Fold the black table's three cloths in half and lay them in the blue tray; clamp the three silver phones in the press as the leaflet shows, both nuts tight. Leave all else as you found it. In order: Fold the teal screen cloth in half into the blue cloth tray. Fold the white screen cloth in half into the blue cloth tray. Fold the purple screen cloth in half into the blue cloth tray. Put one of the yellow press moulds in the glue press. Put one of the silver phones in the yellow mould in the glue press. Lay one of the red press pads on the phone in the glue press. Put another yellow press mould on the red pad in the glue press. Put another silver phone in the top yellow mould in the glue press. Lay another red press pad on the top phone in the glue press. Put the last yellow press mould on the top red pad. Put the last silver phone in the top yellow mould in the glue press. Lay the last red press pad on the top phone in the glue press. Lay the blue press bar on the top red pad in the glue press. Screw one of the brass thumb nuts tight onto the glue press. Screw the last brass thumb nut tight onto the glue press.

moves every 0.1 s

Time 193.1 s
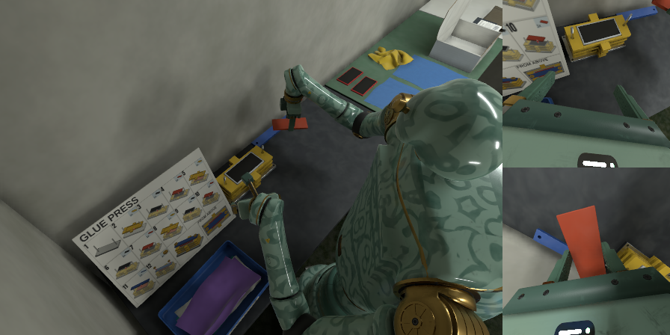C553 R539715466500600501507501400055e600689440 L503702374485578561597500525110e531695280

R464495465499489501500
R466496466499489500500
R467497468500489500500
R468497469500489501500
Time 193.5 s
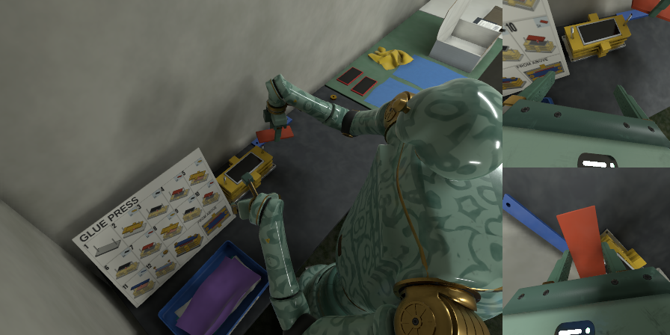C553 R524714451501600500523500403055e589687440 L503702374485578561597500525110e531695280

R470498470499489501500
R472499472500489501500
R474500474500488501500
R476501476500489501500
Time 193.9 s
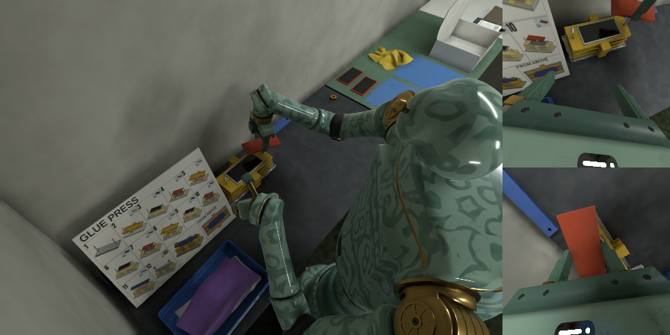C553 R511714439500600500540500408055e577687436 L503702374485578561597500525110e531695280

R478502478500489501500e480500490
R480503480500489500500
R483504482500489500500
R486505485500489501500
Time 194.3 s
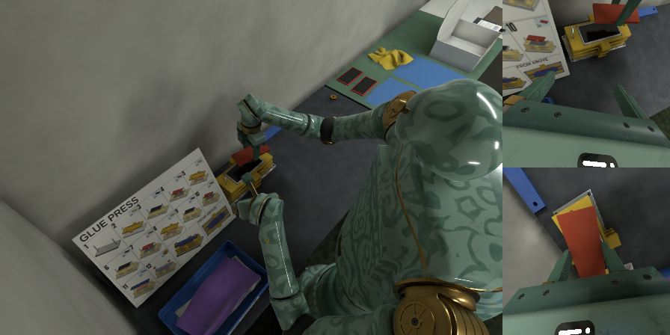C553 R502716430500600500555500416055e569687432 L503702374485578561597499525110e530695280

R489506487500489501500
R491507489500490500500
R493508493500489500500
R495509495500490500500
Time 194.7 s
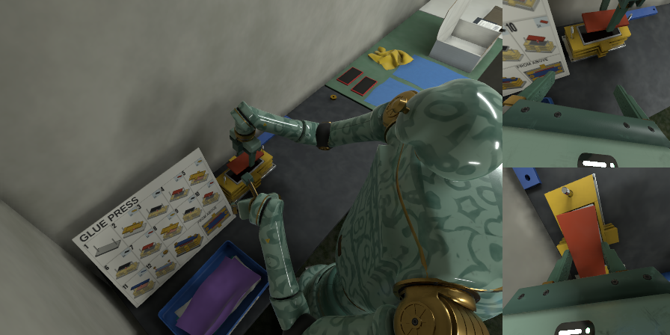C553 R497719426500600500568500427055e565689427 L503702374485578561597499525110e530695280

R498512497500494500500
R500514498
R500514499
R499514499
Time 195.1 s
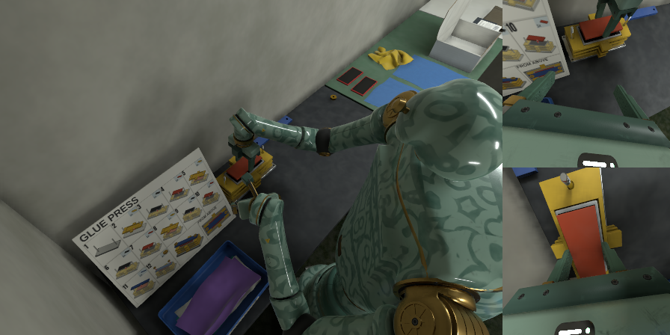C553 R497725425500600500572500431055e565691422 L503702374485578561597499525110e530695280

R500508499
R500502499
hold
hold
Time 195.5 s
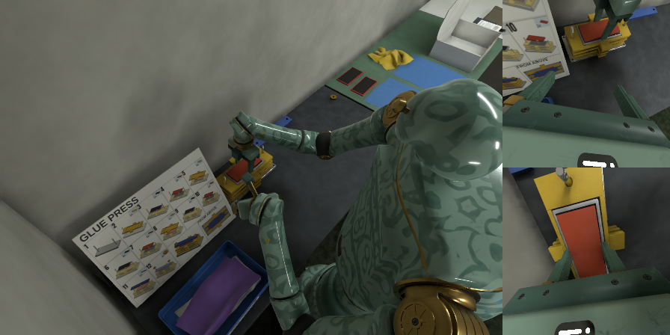C553 R496728425500600500572500431055e565692421 L503702374485578561597499525110e530695280

R501500500500500500520
hold
R500500500
R500500500
hold
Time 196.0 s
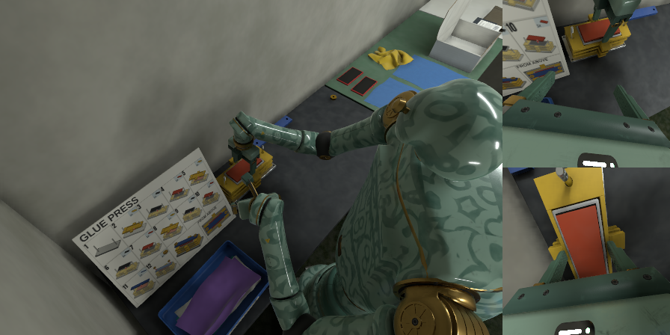C553 R496728425500600500572500431075e565693420 L503702374485578561597499525110e530695280

hold
R501496500
R501489500
R501484501
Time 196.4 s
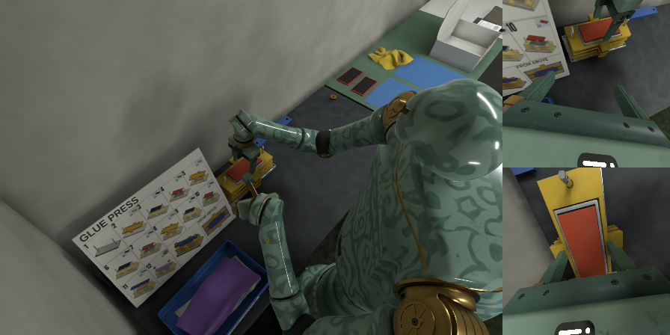C553 R497725425500600500572500431075e565692422 L503702374485578561597499525110e530695280

R501483501e499491514
R501487500e499492512
R501494500
hold
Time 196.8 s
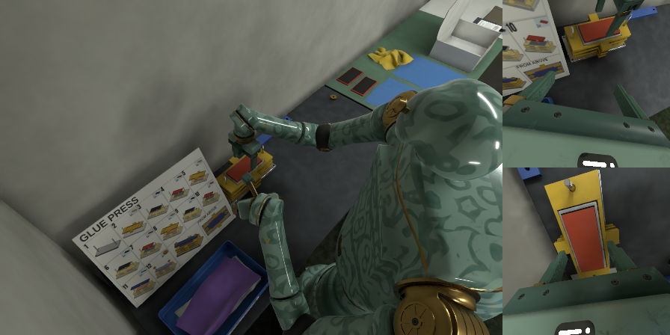C553 R497721425500600500572500431075e565689426 L503702374485578561597499525110e531695280

hold
R503493503500500500504
R507487508500500500508
R512488514
